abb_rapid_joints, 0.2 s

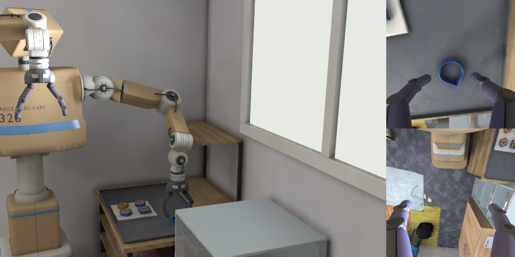R joints 145 -16 -98 73 -84 57 88, 283 24 513, 0 0 -100, 0 100 0, 126, tips 0 -74 146, 0 74 147. L joints 6 79 -47 92 -49 -12 -9, 199 546 45, 0 0 -100, 20 98 0, 66, tips 0 42 146, 0 -41 147. Torso joints 592. Base. Camera 1780 -155 781, -88 43 -21, 43 90 1
T_ROB_R: MoveAbsJ [144.9,-16.1,-97.7,72.6,-84.3,56.8,88.0], vmax, fine, tool0;
T_ROB_R: g_MoveTo 126.1;
T_ROB_R: Set_thumb [0.0,-74.4,146.1];
T_ROB_R: Set_index [0.0,73.6,146.7];
T_ROB_L: MoveAbsJ [5.5,79.4,-46.6,91.9,-48.7,-11.9,-9.0], vmax, fine, tool0;
T_ROB_L: g_MoveTo 66.4;
T_ROB_L: Set_thumb [0.0,41.7,146.2];
T_ROB_L: Set_index [0.0,-41.3,146.6];
Set_torso [592.4];
Set_base [0.0,0.0,0.0];

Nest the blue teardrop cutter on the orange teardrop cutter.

T_ROB_R: MoveAbsJ [144.9,-16.1,-97.8,72.5,-84.2,56.8,87.9], vmax, fine, tool0;
T_ROB_L: MoveAbsJ [5.6,78.7,-46.6,91.1,-48.7,-12.1,-9.2], vmax, fine, tool0;
T_ROB_L: g_MoveTo 65.2;
T_ROB_L: Set_thumb [0.0,39.3,146.2];
T_ROB_L: Set_index [0.0,-38.9,146.6];
Set_base [0.0,0.2,0.0];
